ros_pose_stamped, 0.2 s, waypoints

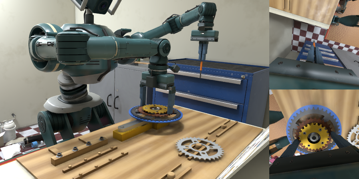R 416 -5 75, 0 0 -100, 100 -1 0, 110. L 408 346 233, 0 0 -100, -100 -3 0, 4. Base. Camera 875 -647 321, -64 73 -23, 75 67 4
right_pose: {position: {x: 0.4162, y: -0.0047, z: 0.0748}, orientation: {x: 0.710, y: 0.704, z: 0.001, w: 0.001}}
right_gripper: {position: 0.1100}
left_pose: {position: {x: 0.4079, y: 0.3459, z: 0.2329}, orientation: {x: 0.716, y: -0.698, z: 0.000, w: 0.002}}
left_gripper: {position: 0.0041}
base: {forward: 0.0000, left: 0.0000, turn_left: 0.000}

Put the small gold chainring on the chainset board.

right_pose: {position: {x: 0.4161, y: -0.0047, z: 0.0749}, orientation: {x: 0.709, y: 0.705, z: 0.002, w: 0.001}}
right_gripper: {position: 0.0700}
left_pose: {position: {x: 0.4080, y: 0.3461, z: 0.2328}, orientation: {x: 0.716, y: -0.698, z: 0.000, w: 0.002}}
left_gripper: {position: 0.0003}
base: {forward: -0.0005, left: -0.0004, turn_left: 0.000}
